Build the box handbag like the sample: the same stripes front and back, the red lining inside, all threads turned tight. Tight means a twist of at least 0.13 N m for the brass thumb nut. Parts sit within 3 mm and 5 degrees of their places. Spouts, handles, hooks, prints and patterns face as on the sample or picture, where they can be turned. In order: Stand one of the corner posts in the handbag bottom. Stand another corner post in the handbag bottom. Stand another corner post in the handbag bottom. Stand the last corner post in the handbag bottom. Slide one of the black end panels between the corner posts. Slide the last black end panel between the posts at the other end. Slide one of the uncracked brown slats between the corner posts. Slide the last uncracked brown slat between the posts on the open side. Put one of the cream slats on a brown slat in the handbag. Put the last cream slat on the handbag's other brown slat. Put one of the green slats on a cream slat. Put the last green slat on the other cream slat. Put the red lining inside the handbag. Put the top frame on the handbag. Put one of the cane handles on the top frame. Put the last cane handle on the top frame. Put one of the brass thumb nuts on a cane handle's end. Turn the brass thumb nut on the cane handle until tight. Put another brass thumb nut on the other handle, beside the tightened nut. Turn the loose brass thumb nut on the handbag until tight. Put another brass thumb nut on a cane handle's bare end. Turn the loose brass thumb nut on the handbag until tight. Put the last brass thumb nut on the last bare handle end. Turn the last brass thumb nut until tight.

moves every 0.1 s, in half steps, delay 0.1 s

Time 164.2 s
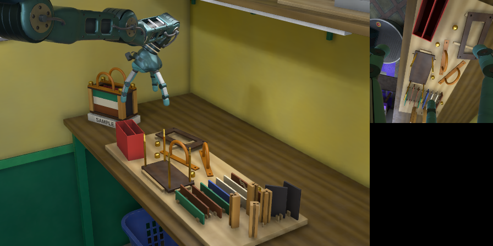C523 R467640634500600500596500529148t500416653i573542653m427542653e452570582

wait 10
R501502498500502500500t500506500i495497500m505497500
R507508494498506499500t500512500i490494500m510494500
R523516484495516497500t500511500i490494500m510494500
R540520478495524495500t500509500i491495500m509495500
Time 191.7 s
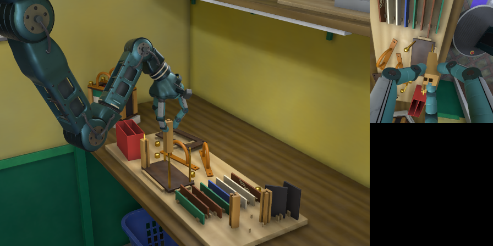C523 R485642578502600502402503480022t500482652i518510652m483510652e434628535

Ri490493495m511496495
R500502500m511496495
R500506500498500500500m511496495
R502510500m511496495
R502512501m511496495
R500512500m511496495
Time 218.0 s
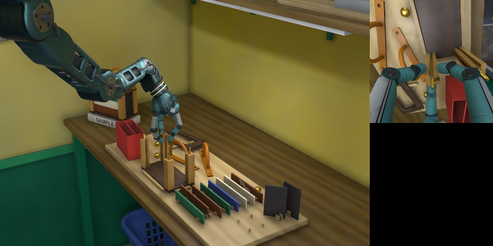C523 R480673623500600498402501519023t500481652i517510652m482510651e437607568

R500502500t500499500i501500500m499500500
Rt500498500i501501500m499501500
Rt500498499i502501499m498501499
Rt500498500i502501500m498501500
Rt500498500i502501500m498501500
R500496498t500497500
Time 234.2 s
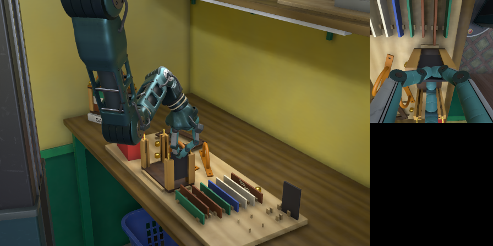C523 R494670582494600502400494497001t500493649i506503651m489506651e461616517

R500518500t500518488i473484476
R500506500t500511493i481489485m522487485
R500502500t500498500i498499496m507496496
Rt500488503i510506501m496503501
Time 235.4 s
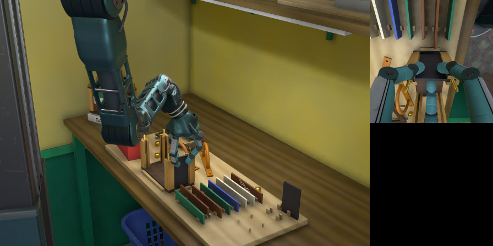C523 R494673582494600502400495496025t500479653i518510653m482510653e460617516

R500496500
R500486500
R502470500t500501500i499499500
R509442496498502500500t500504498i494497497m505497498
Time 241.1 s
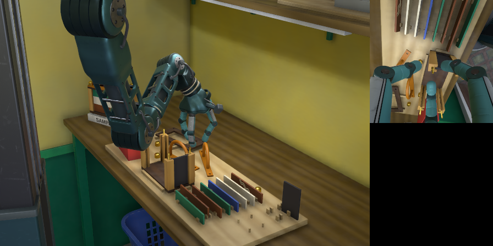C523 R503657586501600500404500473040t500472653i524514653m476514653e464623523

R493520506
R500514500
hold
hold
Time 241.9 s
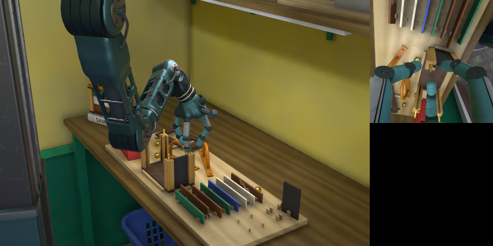C523 R501663587500600500404500471040t500472653i524514653m476514653e464623522

R500538500
R500538500t500504500i497498500m503498500
R500528500t500506500i495497500m505497500
R500518500t500506500i495497500
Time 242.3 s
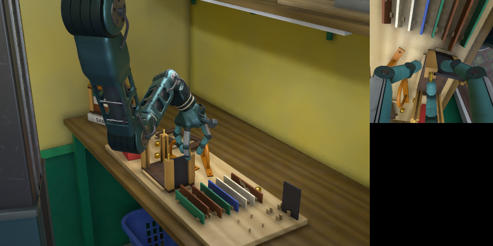C523 R501671587500600500404500471036t500474653i523513653m477513653e463624520

Rt500506500i495497500m505497500
Rt500506500i495497500m505497500
Rt500506500i495497500m505497500
R500500500500498500500t500502499i497498499m502499499
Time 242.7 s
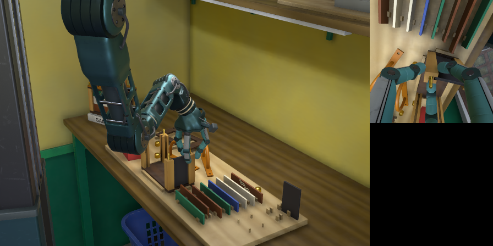C523 R501672587500600500404500471024t500480653i518510654m482510653e463624520

Rt500505497i492496496m506496496
Rt500508495i488493493m510494494
Rt500510495i488493493m512493494
Rt500509496m511494495
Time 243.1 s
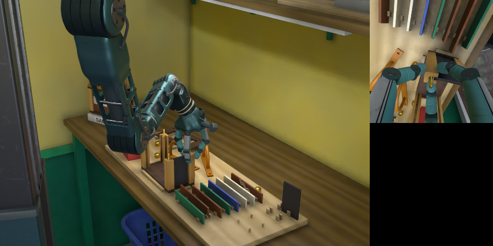C523 R501672587500600500405500470022t500481652i517510653m483510652e463624520

R500500498500502500500
R500500498500506500500
R500500500500508500500
R500500500500510500500
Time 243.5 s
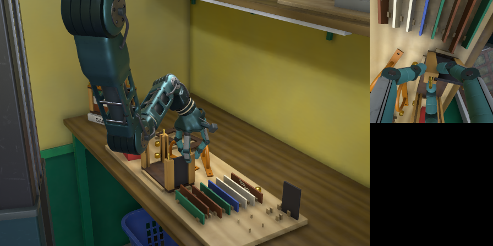C523 R501672587500600500404500473022t500482652i517510652m483510652e463624521

R500498500500512500500
R500498500500510500500
R500500500500508500500t500506498i491495496m508495497
R500500500t500502499i497498499m503498499
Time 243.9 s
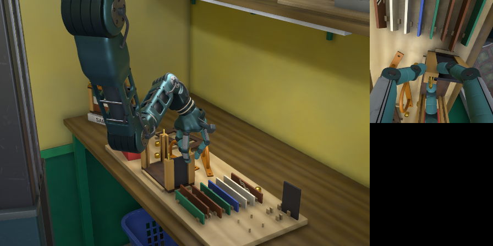C523 R501672587500600500402500480022t500482652i517510653m483510652e463623522

Rt500499500i501500500m499500500
Rt500499500i501501500
Rt500498500i501501500m498501500
Rt500498500i502501500m498501500
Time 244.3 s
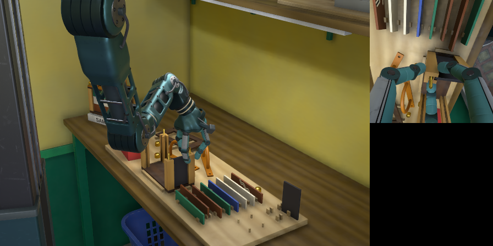C523 R501672587500600500402500481026t500480653i519511653m481511653e463623522

Rt500497500i503502500m497502500
Rt500497500
Rt500497500
hold
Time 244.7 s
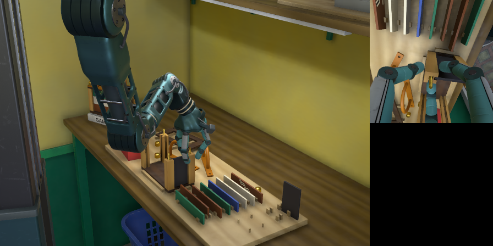C523 R501672587500600500402500481034t500475653i522513653m478513653e463623522

hold
Ri500500499
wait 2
R500486500
R500470500
R504448499
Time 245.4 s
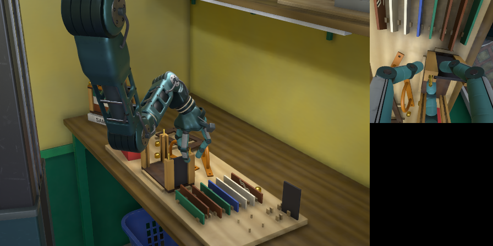C523 R501669587500600500402500481034t500475653i522513652m478513653e463623522

R509438494500502500500t500503500i498499500m503498500
R531454482500508500500t500505500i496498500m505497500
R556478468498514500500t500505500
R578492456499518502500t500504500i496498500m504498500
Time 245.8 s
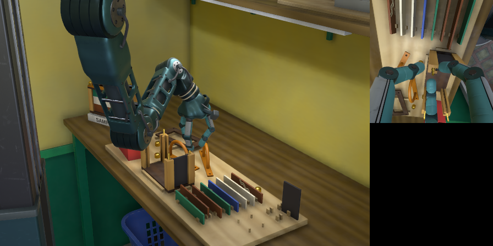C523 R508660583500600500401500487025t500479653i519511652m482510653e466622523

R589498451499520502500t500502499i498499499m503498499
R592500448498522500500t500505498i494497498m507496497
R592500448496522501500t500501500i500500501m501499500
R592500448496522501500t500503499i497498499m503498498
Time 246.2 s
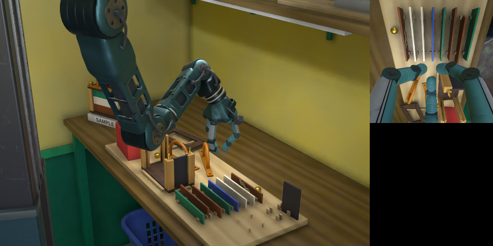C523 R527660572498600499400498503016t500484651i515509651m487507651e474621522

R592500448498524500500t500498501i501500501m497502501
R592500446498524500500
R592498446498522500500
R592498448498522500500
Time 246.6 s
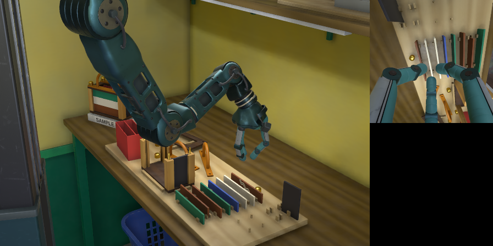C523 R547659561496600498402496520019t500482652i516509652m485509652e485617522

R592500448496522501500
R592502448496522499500
R587506452498520499500
R570522460498518499500
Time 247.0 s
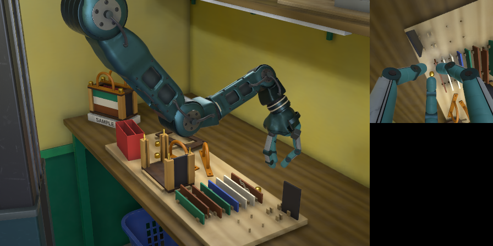C523 R566660550494600497407496535020t500482652i516509652m484509652e498610522

R550538471498512499500
R525540485500506498500
R507528496
R500514500
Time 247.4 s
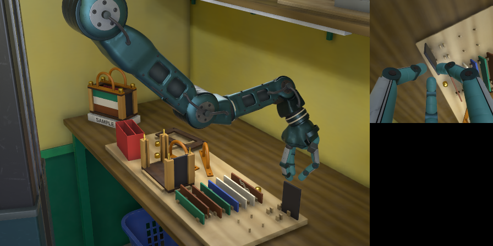C523 R574668546494600496409496541020t500482652i516509652m484509652e504606522

R500504500500500500500
hold
hold
R498508500
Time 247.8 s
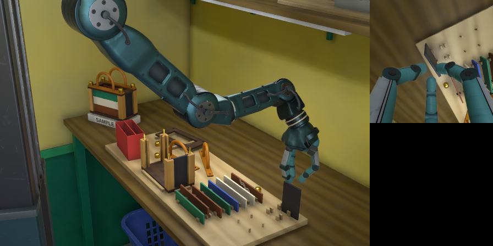C523 R574668546494600496409496541020t500482652i516509652m484509652e504606522

R498516500
R498528500
R500536500t500502500i498499500m501499500
R500532500t500505500i496498500m503498500
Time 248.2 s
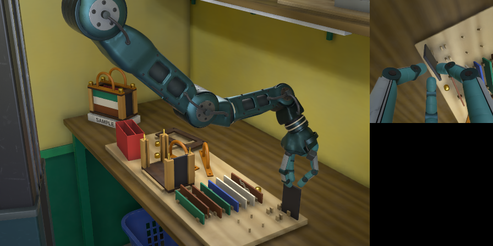C523 R573674546494600496409496541019t500482652i516509652m484509652e504605522

R500522500
R500510500t500505500i496498500m504498500
R502504501t500505500i496498500m504498500
R502500501t500501500i499500500m504498500
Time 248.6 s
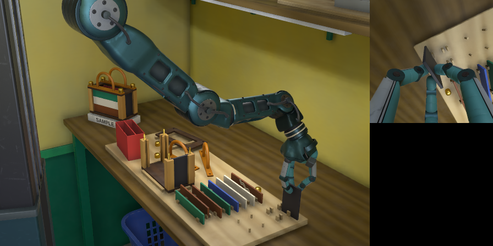C523 R574677546494600496409496541010t500488653i512507653m488507652e505605523

Rt500499500m504498500
Rm505497500
Rm505497500
Rt500501499i498499499m502499499
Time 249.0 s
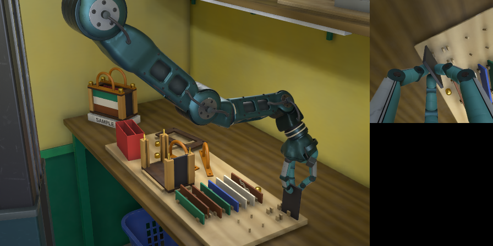C523 R574677546494600496409496541009t500487653i513507653m491505654e505604523

Rt500510495i486492492m512493491
Rt500519489i475486483m523487481
R500498500t500523485i469482475m529483474
R500486500t500521487m528484476
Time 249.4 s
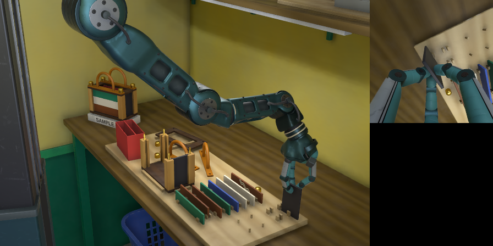C523 R574677546494600496409496541001t500493650i511506652m494504651e505605523

R498470500
R495440503500498500500i470483477
R486414510500496500500
R470404522500488500500
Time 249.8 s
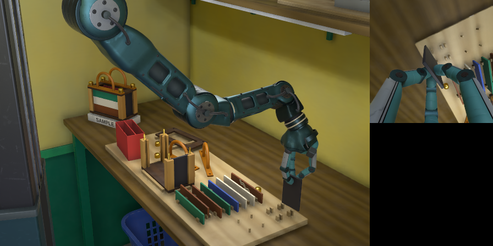C523 R572664547495600496408497540001t500493650i511506652m494503651e502607522

R455410534500480500500
R442418541500476500500
R437422545500474502500
R432430550500472502500
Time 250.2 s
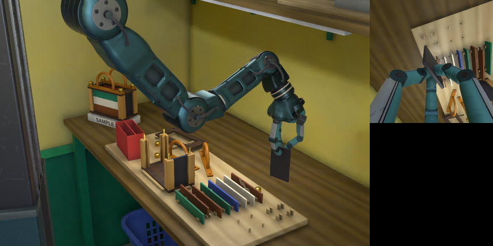C523 R561646555496600496403497524001t500493650i511506652m494503651e496610524

R427440555500470500500
R420464559500468500500
R414484561500466502500
R413496563500464502500
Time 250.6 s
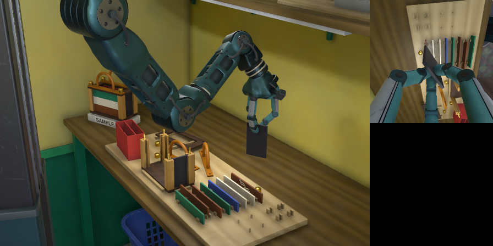C523 R544638567498600495400498501001t500493650i511506652m494503651e488613529

R411500565500464500500
R411500565500464500500
R413500563500464502500
R413500563500464502500
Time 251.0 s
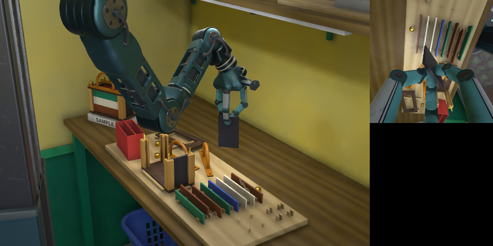C523 R525637581499600495404498474001t500493650i511506652m494503651e479615532

R411500565500462500500
R411500565500462500500
R411500563500464502500
R411500563500464502500
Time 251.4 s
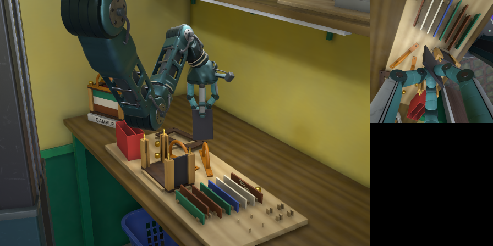C523 R506638595501600494415497448001t500493650i511506652m494503651e470614537

R413500565500464500500
R413500563500464500500
R413500563500464502500
R413500563500464500500
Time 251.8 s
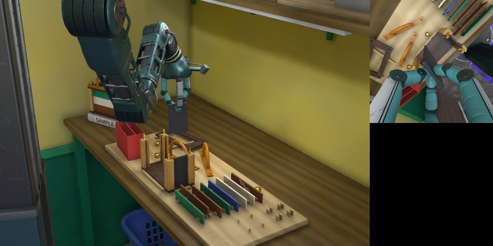C523 R487638609502600494432497427001t500493650i511506652m494503651e463612543

R416504560500466500500
R434514547500472502500
R455526534500482502500
R477528516500490500500
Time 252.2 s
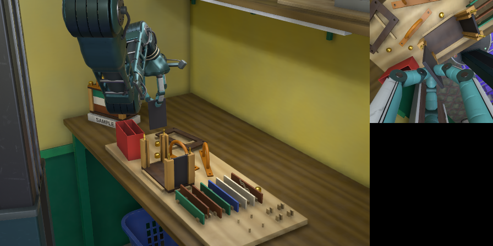C523 R472641620503600494448496415001t500493650i511506652m494503651e457609548

R493520504
R500512500
hold
hold
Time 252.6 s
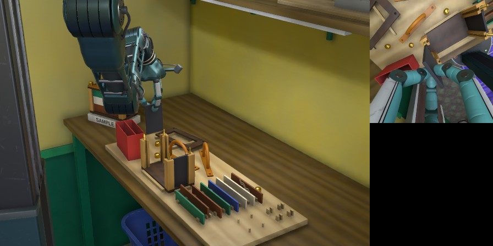C523 R471644620504600494450497414001t500493650i511506652m494503651e456609547

hold
R501502498500502502500
R501506496501504506500
R499508496501504506500
R500510498
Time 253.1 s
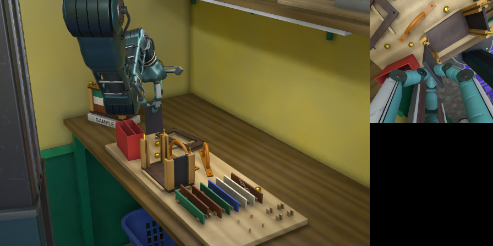C523 R471645620501600494448496415001t500493650i511506652m494503651e457610546

R500510500
R500510500
R500510500
R500510500
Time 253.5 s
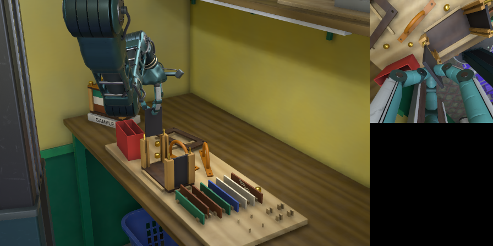C523 R471647620501600494448496415001t500493650i511506652m494503651e457610546

R500510500
R500510500
R500512500
R500512498
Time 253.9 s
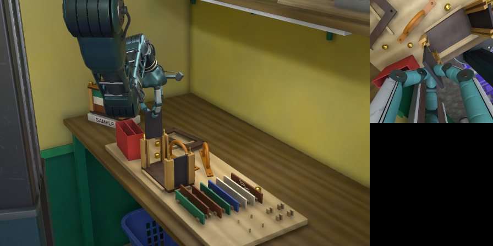C523 R471650620501600494448496415001t500493650i511506652m494503651e457611545

R500508498
hold
hold
R500506500
R500514500
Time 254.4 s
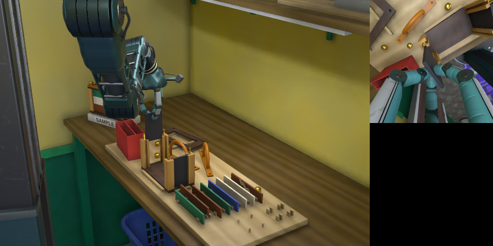C523 R471651620501600495448496415001t500493650i511506652m494503651e457611545

R500530500
R500548500
R500562500498498500500
R500566500
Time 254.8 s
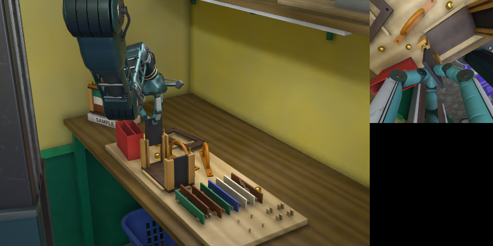C523 R471659620501600494448495415001t500493650i511506652m494503651e457612543

R500564500500498502500
R501556498
R501536498
R500518500t500519488m526485478
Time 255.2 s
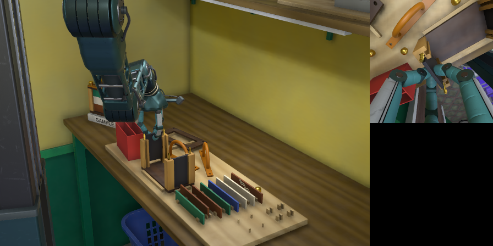C523 R471672620500600493449494414001t500493650i511506652m494503651e457613542

R500506500t500512492i478487484m519489485
R500502500t500498499i493496495m502499496
R500502500t500488502i505503500m490506501
Rt500487503i506504501m488507502
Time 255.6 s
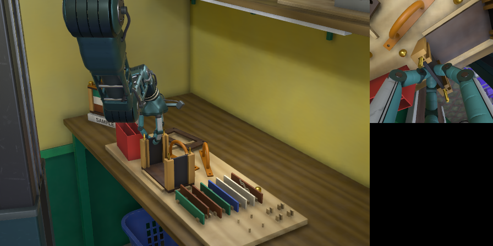C523 R471673620500600494449494414004t500491650i512507651m493504650e457613542

R499498502t500488503i506504501m488507503
Rt500495502m494503502
Rt500499500i501501500m499501500
Rt500502500
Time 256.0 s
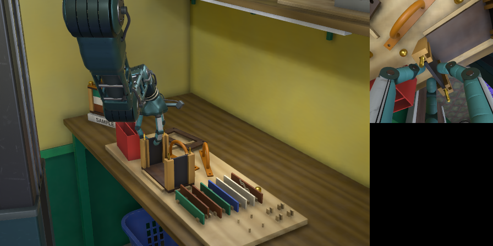C523 R471673620500600494449494414025t500479653i518510652m482510652e457613543

hold
hold
R500486500
R500468498t500503500i498499500m502499500
R504444491500502500500t500503499i497498499m503498499
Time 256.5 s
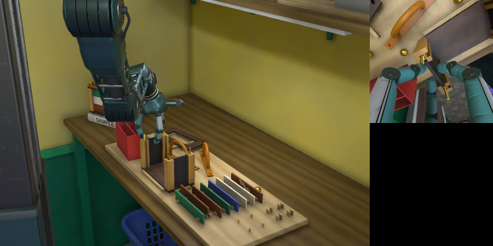C523 R471670620500600494449495414023t500481653i518510652m482510652e457613543

R511428477500504500500t500511495i487493494m513493494
R525440451501510498500t500501500i498499500m502499500
R539468426503518497500t500506498i493496497m507496497
R547488408503522497500t500496502i504502503m496502503
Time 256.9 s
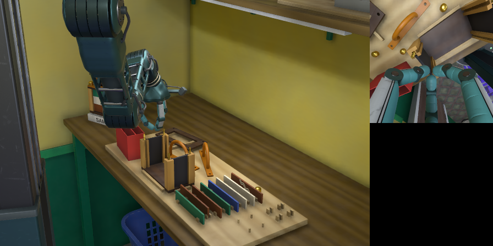C523 R476658611501600496443497418009t500487651i511506650m489506650e458617535

R550496403503522497500
R550502401503522495500
R548502404503522495500t500498501
R548506404503524497500
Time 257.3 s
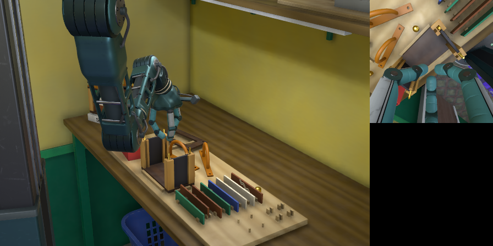C523 R487658590503600499430502429015t500484652i514508652m486508652e459625518

R549512405503524497500
R546530410503522497500
R543550417503518497500
R539566424503516497500
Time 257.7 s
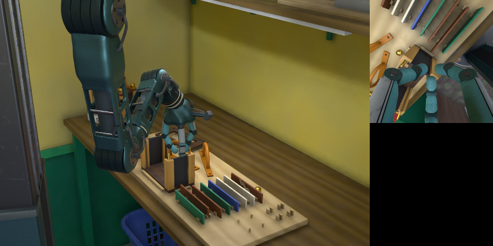C523 R496664571505600502419505441016t500483652i514508652m486508652e457629501

R534574432501516498500
R524580449502512500500
R517580467502508500500
R508560484
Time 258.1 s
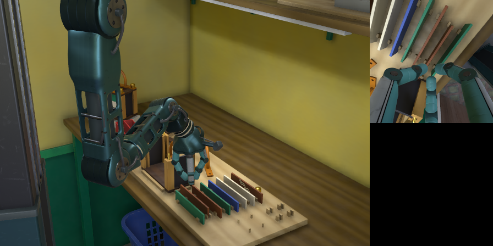C523 R502681559505600503414506449016t500483653i514508652m486508652e452629491

R503532495
R500512500
hold
hold
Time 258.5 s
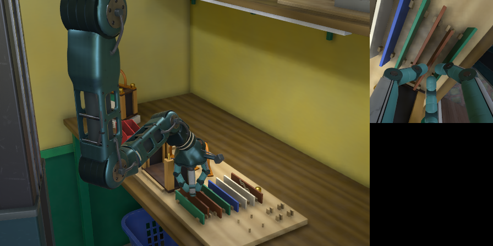C523 R503685559506600503414506449016t500483653i514508652m486508652e452629490

R500508500
R502516501
R502528501
R500536502t500503500i498499500m502499500
R500532500t500505500i496498500m504498500
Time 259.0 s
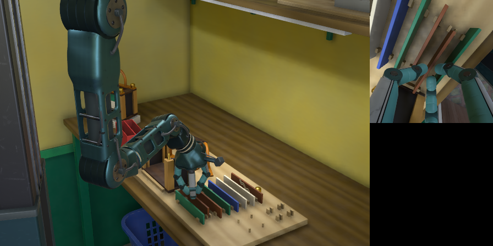C523 R503689559505600503414506449015t500484653i514508652m486508652e452629490

R500520500501500498500t500505500
Ri496498500m504498500
R497506497t500499500i496497500m499500500
R498504499i495497500
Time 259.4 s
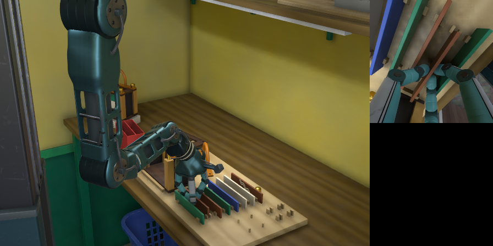C523 R503693559507600504414508449009t500487653i511506653m489506653e452629490

Ri495497500
Rt500502499i496498499m501500500
Rt500513494i486492490m514492492
Rt500523487i474485478m526485481
